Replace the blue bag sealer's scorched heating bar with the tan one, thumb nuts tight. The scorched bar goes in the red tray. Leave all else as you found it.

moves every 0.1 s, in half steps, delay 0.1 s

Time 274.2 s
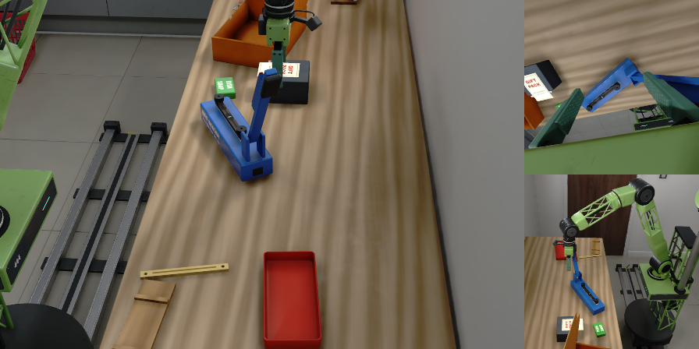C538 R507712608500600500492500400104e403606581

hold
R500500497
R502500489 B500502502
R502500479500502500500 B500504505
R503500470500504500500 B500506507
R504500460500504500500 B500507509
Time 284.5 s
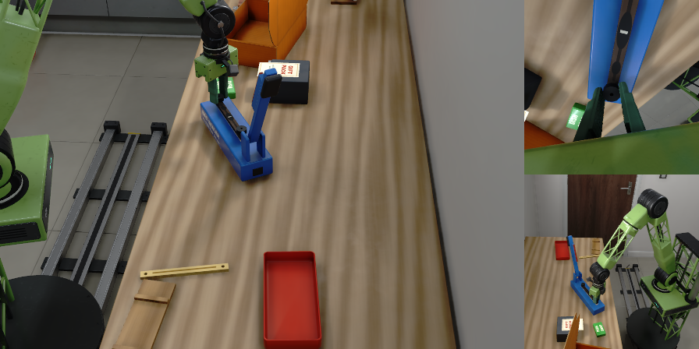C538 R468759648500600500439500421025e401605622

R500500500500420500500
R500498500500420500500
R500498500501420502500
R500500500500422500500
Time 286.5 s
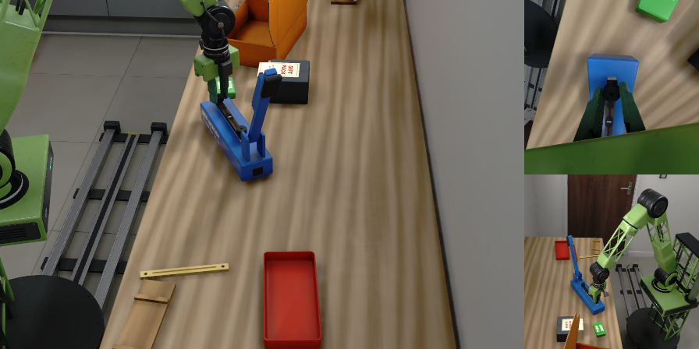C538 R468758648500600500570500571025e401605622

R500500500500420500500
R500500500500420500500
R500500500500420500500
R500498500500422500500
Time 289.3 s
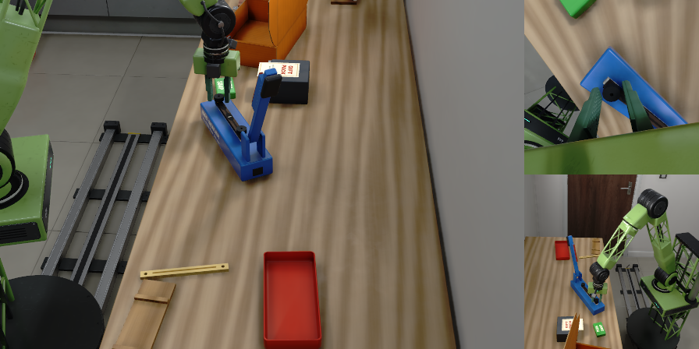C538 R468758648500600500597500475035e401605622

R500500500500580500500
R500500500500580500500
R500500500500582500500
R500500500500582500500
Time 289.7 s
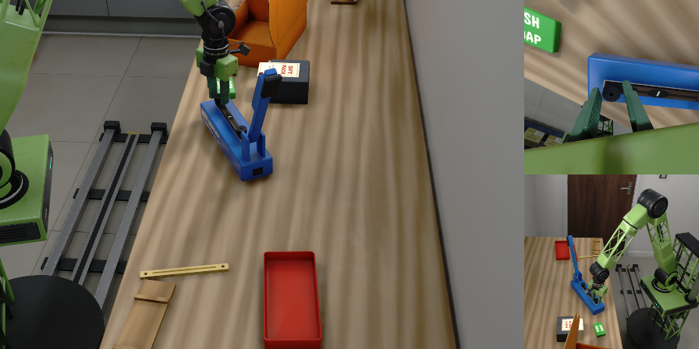C538 R468758648500600500571500429035e401605622

R500500500500582500500
R500500500500582500500
R500500500500582500500
R498500501500582500500
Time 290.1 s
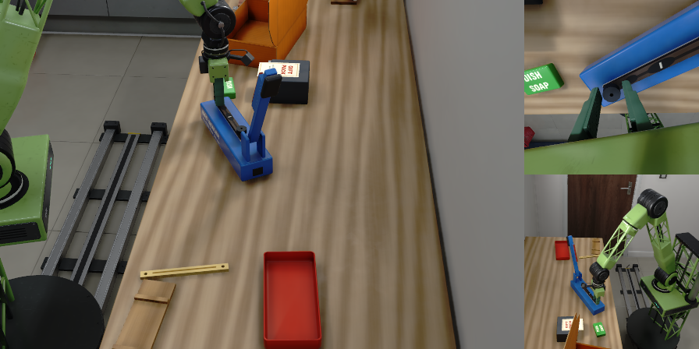C538 R468758648500600500508500400035e401605622

R500500500500582500500
R500500500500580500500
R500500500500578500500
R500502500500578500500
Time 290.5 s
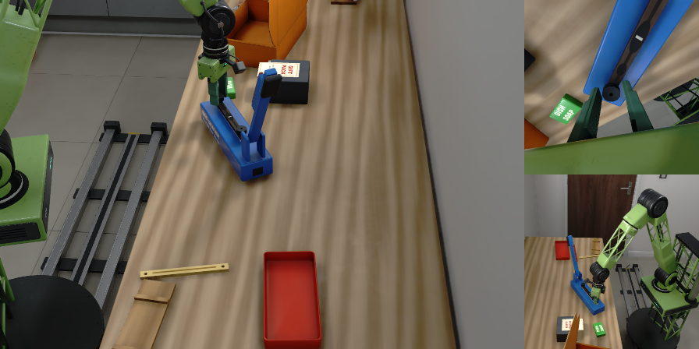C538 R468758648500600500449500414035e401605622

R500500500500578500500
R500500500500578500500
R500500500500580500500
R500500500500580500500
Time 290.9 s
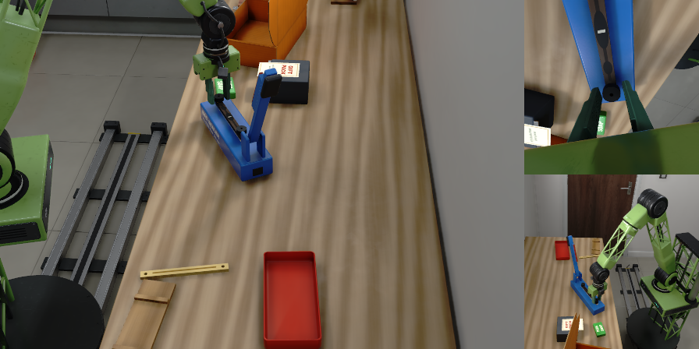C538 R468759648500600500409500458035e401605622

R500500500500578500500
R500500500500578500500
R500500500500578500500
R500500500500580500500
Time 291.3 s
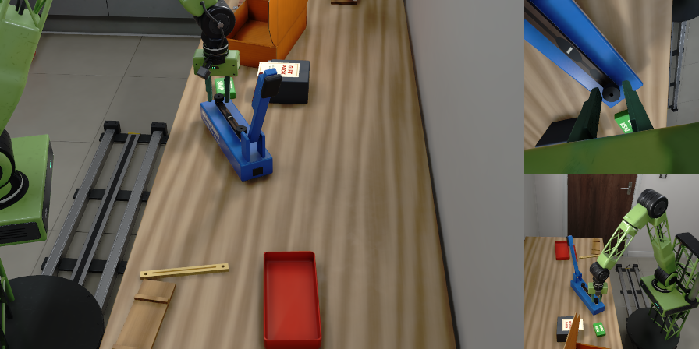C538 R468759648500600500401500517035e401605622

R500500500500580500500
R500500500500578500500
R500500500500578500500
R500500500500566500500
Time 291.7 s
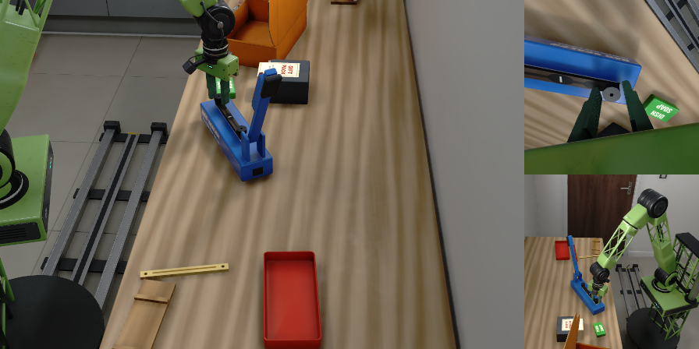C538 R468759648500600500429500570035e401605622

R500500500500536500500
hold
hold
R500500500500500500481
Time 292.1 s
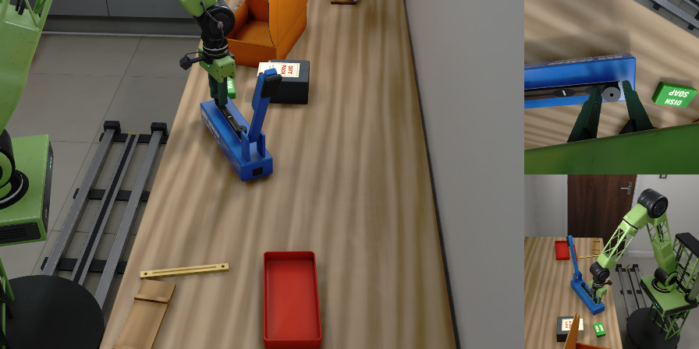C538 R468759648500600500447500585035e401605622

hold
hold
hold
hold
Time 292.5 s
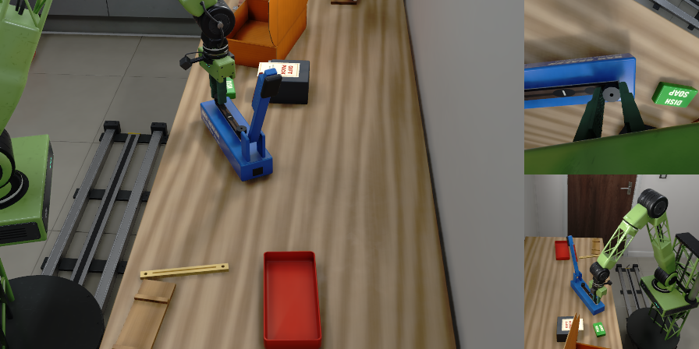C538 R468759648500600500447500585025e401605622

hold
R500500500500486500500
R500500500500456500500
R500500500500432500500
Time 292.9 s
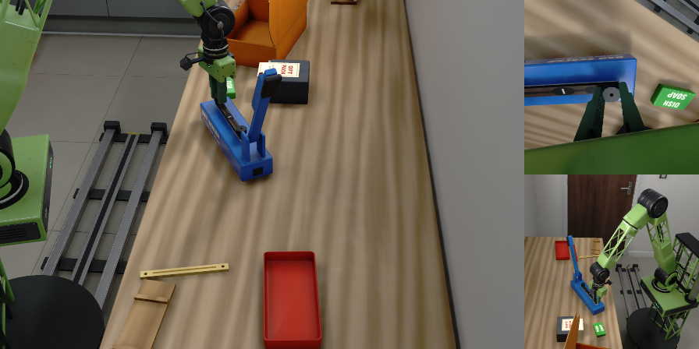C538 R468759648500600500440500580024e401605622

R500500500500422500500
R500500500500420500500
R500500500500422500500
R500500500500422500500
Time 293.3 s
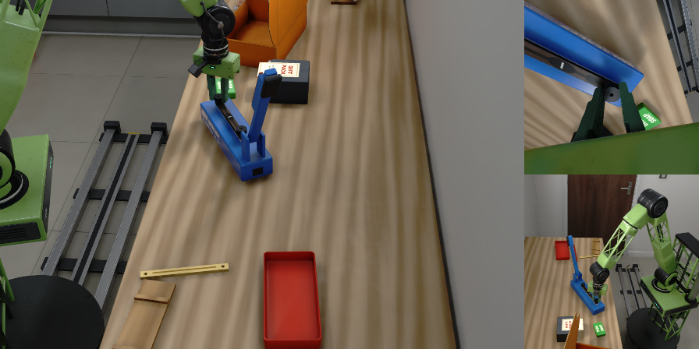C538 R468759648500600500406500533024e401605622

R500500500500420500500
R500500500500420500500
R500500500500422500500
R500500500500422500500
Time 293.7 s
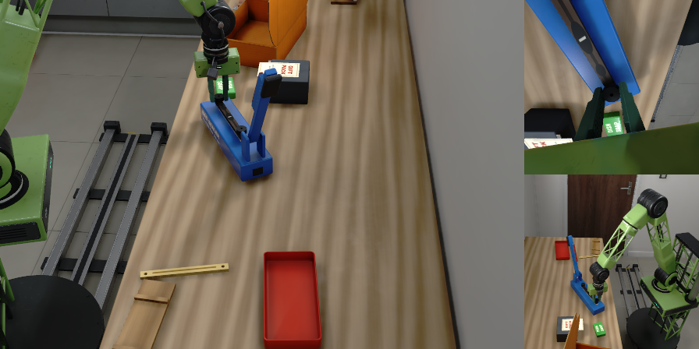C538 R468759648500600500403500474024e401605622

R498500501500420500500
R498500501500420500500
R500500500500422500500
R500500500500422500500
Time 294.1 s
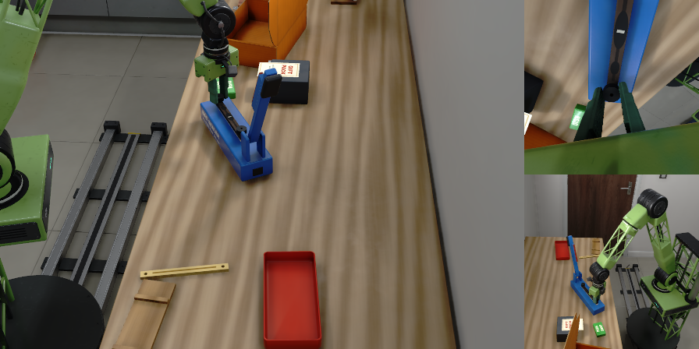C538 R468759648500600500435500424024e401605622

R500500500500420500500
R498500501500420500500
R498500501500420500500
R498500501500418500500
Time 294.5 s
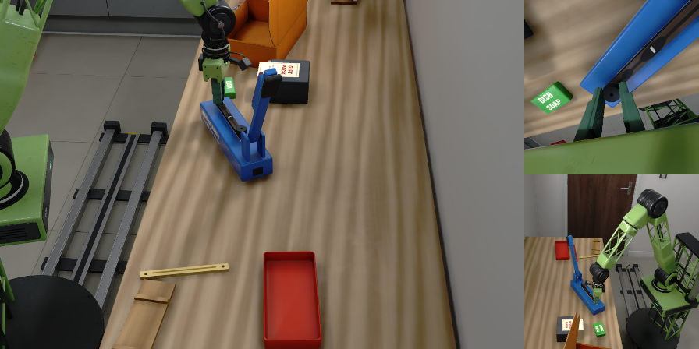C538 R468759648500600500490500400024e401605622

R500500500500418500500
R499500498500418500500
R500500500500418500500
R498500501500418500500
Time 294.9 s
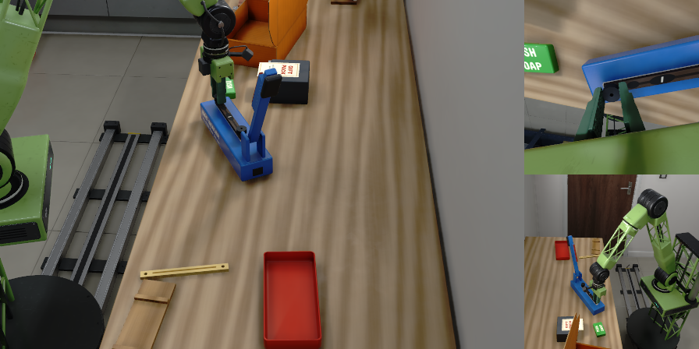C538 R468759648500600500550500414024e401605622

R498500501500418500500
R500500500500418500500
R499500498500420500500
R500500500500422500500
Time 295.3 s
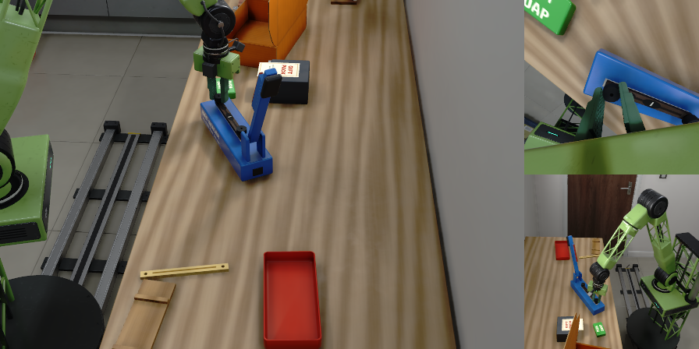C538 R468759648500600500591500459024e401605622

R500500500500422500500
R500500500500420500500
R500500500500420500500
R500500500500422500500
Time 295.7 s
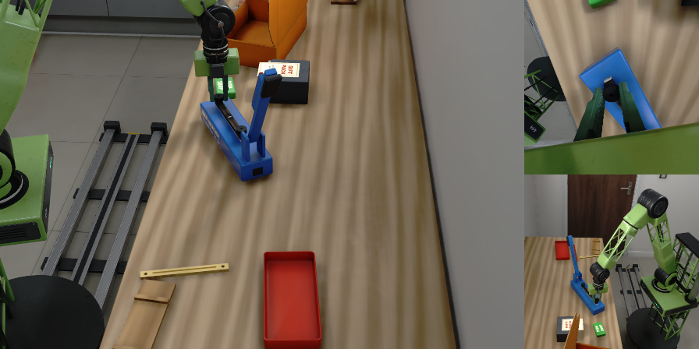C538 R468759648500600500599500511024e401605622

R500500500500422500500
R500500500500420500500
R500500500500420500500
R500500500500422500500
